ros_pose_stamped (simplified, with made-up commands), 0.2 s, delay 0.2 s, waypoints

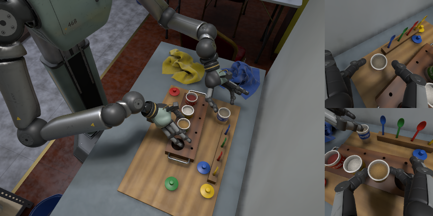R 554 6 903, 58 47 -66, 62 -78 -1, 44, tips 0 -32 145, 23 78 145, 0 30 146, -23 78 145. L 646 172 924, 67 -33 -66, -44 -90 0, 61, tips 0 40 145, 23 -103 129, 0 -38 147, -23 -103 129. Base. Camera 751 -401 1664, -33 46 -83, 81 59 1
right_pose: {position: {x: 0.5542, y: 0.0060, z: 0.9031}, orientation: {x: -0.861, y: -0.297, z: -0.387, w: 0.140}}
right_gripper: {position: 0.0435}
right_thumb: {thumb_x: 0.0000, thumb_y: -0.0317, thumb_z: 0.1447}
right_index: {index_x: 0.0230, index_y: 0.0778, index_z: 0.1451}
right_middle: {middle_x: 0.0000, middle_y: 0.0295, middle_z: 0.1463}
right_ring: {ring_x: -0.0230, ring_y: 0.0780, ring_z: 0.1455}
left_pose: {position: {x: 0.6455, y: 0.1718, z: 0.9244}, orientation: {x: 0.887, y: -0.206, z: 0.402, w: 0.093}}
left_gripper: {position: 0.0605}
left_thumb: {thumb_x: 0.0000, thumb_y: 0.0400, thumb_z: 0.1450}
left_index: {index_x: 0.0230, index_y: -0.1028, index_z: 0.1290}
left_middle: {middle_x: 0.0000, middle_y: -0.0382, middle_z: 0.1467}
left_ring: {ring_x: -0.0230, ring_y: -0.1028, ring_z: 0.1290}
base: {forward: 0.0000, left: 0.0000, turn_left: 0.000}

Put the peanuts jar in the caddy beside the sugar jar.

right_pose: {position: {x: 0.5538, y: 0.0066, z: 0.8964}, orientation: {x: -0.864, y: -0.290, z: -0.389, w: 0.137}}
right_gripper: {position: 0.0291}
right_thumb: {thumb_x: 0.0000, thumb_y: -0.0183, thumb_z: 0.1417}
right_index: {index_x: 0.0230, index_y: 0.0777, index_z: 0.1452}
right_middle: {middle_x: 0.0000, middle_y: 0.0103, middle_z: 0.1406}
left_pose: {position: {x: 0.6455, y: 0.1718, z: 0.9245}, orientation: {x: 0.887, y: -0.206, z: 0.402, w: 0.093}}
left_gripper: {position: 0.0608}
left_thumb: {thumb_x: 0.0000, thumb_y: 0.0404, thumb_z: 0.1450}
left_index: {index_x: 0.0230, index_y: -0.1028, index_z: 0.1292}
left_ring: {ring_x: -0.0230, ring_y: -0.1029, ring_z: 0.1292}
base: {forward: -0.0002, left: -0.0002, turn_left: 0.000}
